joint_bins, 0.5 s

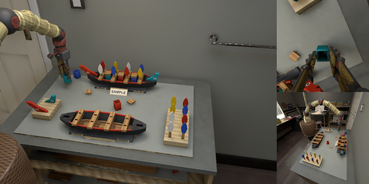R joints 4 48 18 59 0 55 24, 784 -48 120, -1 0 -100, 46 89 0, 36. Torso joints 318. Base. Camera -464 -735 966, 79 14 -59, 17 -99 -1

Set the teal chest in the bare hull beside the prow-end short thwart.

134 104 134 149 128 125 143 52 128 128 128 128
